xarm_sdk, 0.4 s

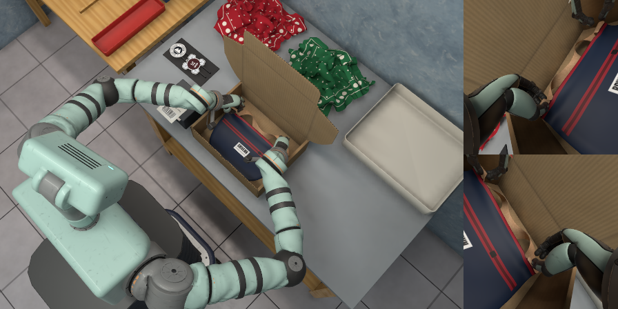R 583 -127 54, 8 3 -100, 95 31 9, 8, tips 14 34 101, 17 53 104, 4 56 104. L 580 79 54, 8 -3 -100, -95 31 -8, 4, tips 14 -38 101, 18 -54 103, 3 -54 104. Base. Camera 165 -379 1367, 22 25 -94, 71 -70 -3
right.set_servo_cartesian([582.6, -127.2, 53.6, 175.0, 0.0, 108.3])
right.set_gripper_position(80)
right.move_thumb(13.6, 34.1, 101.5)
right.move_index(17.3, 52.7, 103.8)
right.move_middle(4.0, 56.0, 104.0)
left.set_servo_cartesian([580.1, 79.4, 53.6, -175.2, 0.0, -107.9])
left.set_gripper_position(40)
left.move_thumb(14.2, -37.6, 100.7)
left.move_index(17.7, -53.8, 103.4)
left.move_middle(3.2, -54.2, 103.9)
base.move(0.0, 0.0, 0.0)

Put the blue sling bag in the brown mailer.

right.set_servo_cartesian([582.7, -126.6, 63.7, 172.9, -0.2, 109.2])
right.set_gripper_position(232)
right.move_thumb(13.0, 22.0, 104.7)
right.move_index(17.3, 56.8, 105.9)
right.move_middle(3.0, 56.8, 105.6)
left.set_servo_cartesian([580.3, 79.4, 63.4, -173.1, 0.2, -108.9])
left.set_gripper_position(213)
left.move_thumb(12.2, -22.3, 104.0)
left.move_index(17.7, -56.4, 105.8)
left.move_middle(3.2, -57.2, 104.9)
